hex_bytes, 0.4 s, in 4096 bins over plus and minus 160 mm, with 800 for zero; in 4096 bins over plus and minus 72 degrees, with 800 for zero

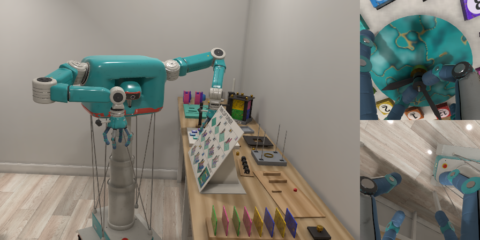R -242 538 1382, 1 100 0, 12 0 99, 67, tips 0 -40 123, 41 0 123, 0 40 123, -40 0 123. L 225 606 1852, 0 100 -1, -39 0 92, 12, tips 0 13 110, 77 0 121, 0 -12 110, -75 0 121. Base. Camera 665, 2 29 96, 100 -6 0

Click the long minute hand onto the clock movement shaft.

800800800800800800781800800800800800800800800800800800800808803801800800800DA58008147FF86B8007CB8007D88037A48007D1800800800
